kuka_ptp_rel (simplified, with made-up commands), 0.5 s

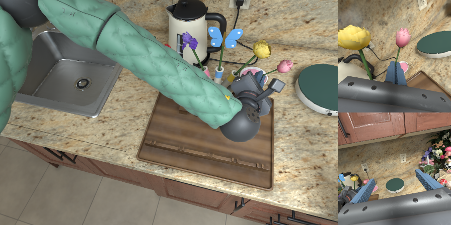R joints 28 46 39 139 -123 89 11, 537 -553 353, 100 2 -7, 3 -100 7, 110. L joints 120 1 -115 108 34 -80 -104, 763 -258 154, 96 -14 -24, -26 -71 -65, 3. Torso joints 547. Camera 296 -197 631, 48 25 -84, 36 -93 -7

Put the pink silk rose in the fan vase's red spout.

R: PTP_REL {A1 0.02, A2 0.02, A3 -0.05, A4 0.01, A5 -0.02, A6 0.00, A7 0.03}
L: PTP_REL {A1 -0.01, A2 -0.04, A3 -0.14, A4 0.04, A5 -0.33, A6 -0.15, A7 0.14}
L: GRIP(20.0)
